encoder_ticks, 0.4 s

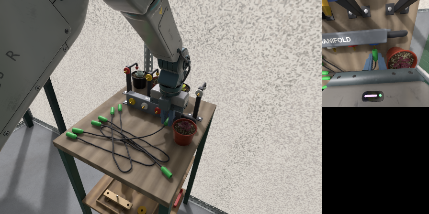R joints 13 50 -2 86 2 44 -2, 628 -146 42, 0 0 -100, -24 -97 0, 14. Torso joints 541. Camera 136 -206 477, 78 14 -61, 22 -97 6
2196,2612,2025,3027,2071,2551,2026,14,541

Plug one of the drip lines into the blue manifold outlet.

2196,2628,2025,2994,2071,2567,2027,0,541
